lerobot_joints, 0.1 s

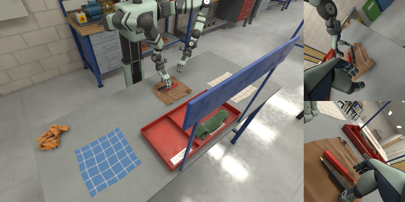R joints 106 -12 40 113 53 37 31, 417 -15 47, 1 0 -100, 100 3 1, 72, tips 12 -3 105, 18 81 105, 3 82 105, -11 82 102. L joints 107 56 34 124 14 2 -109, 365 166 66, 0 0 -100, -30 95 0, 27, tips 13 -20 105, 18 -59 105, 3 -59 105, -10 -60 102. Torso joints 836. Base. Camera 1082 -582 770, -58 39 -72, 57 82 -1
{"right_j1.pos": 105.8, "right_j2.pos": -12.2, "right_j3.pos": 40.0, "right_j4.pos": 113.1, "right_j5.pos": 53.5, "right_j6.pos": 36.9, "right_j7.pos": 30.9, "right_grip.pos": 89, "right_thumb_x.pos": 12.2, "right_thumb_y.pos": -3.2, "right_thumb_z.pos": 104.6, "right_index_x.pos": 17.7, "right_index_y.pos": 81.2, "right_index_z.pos": 105.3, "right_middle_x.pos": 3.2, "right_middle_y.pos": 81.6, "right_middle_z.pos": 105.3, "right_ring_x.pos": -10.6, "right_ring_y.pos": 81.7, "right_ring_z.pos": 102.2, "left_j1.pos": 107.1, "left_j2.pos": 56.0, "left_j3.pos": 34.3, "left_j4.pos": 123.5, "left_j5.pos": 13.7, "left_j6.pos": 1.8, "left_j7.pos": -109.5, "left_grip.pos": 33, "left_thumb_x.pos": 12.6, "left_thumb_y.pos": -19.8, "left_thumb_z.pos": 104.9, "left_index_x.pos": 17.9, "left_index_y.pos": -58.9, "left_index_z.pos": 105.4, "left_middle_x.pos": 3.1, "left_middle_y.pos": -59.5, "left_middle_z.pos": 105.1, "left_ring_x.pos": -10.4, "left_ring_y.pos": -59.9, "left_ring_z.pos": 102.1, "t1.pos": 836.3, "forward.pos": 0.0, "left.pos": 0.0, "turn_left.pos": 0.0}

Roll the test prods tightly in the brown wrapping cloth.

{"right_j1.pos": 105.7, "right_j2.pos": -12.5, "right_j3.pos": 40.3, "right_j4.pos": 112.0, "right_j5.pos": 53.6, "right_j6.pos": 35.9, "right_j7.pos": 30.7, "right_grip.pos": 89, "right_thumb_x.pos": 12.3, "right_thumb_y.pos": -3.1, "right_thumb_z.pos": 104.6, "right_index_x.pos": 17.6, "right_index_y.pos": 81.4, "right_index_z.pos": 105.3, "right_middle_x.pos": 3.3, "right_middle_y.pos": 81.8, "right_middle_z.pos": 105.3, "right_ring_x.pos": -10.6, "right_ring_y.pos": 81.9, "right_ring_z.pos": 102.2, "left_j1.pos": 107.0, "left_j2.pos": 56.0, "left_j3.pos": 34.3, "left_j4.pos": 123.5, "left_j5.pos": 13.7, "left_j6.pos": 1.8, "left_j7.pos": -109.5, "left_grip.pos": 33, "left_thumb_x.pos": 12.8, "left_thumb_y.pos": -19.1, "left_thumb_z.pos": 104.5, "left_index_x.pos": 18.0, "left_index_y.pos": -59.5, "left_index_z.pos": 105.4, "left_middle_x.pos": 3.2, "left_middle_y.pos": -60.2, "left_middle_z.pos": 105.1, "left_ring_x.pos": -10.4, "left_ring_y.pos": -60.0, "left_ring_z.pos": 102.1, "t1.pos": 836.3, "forward.pos": 0.2, "left.pos": 0.0, "turn_left.pos": 0.0}
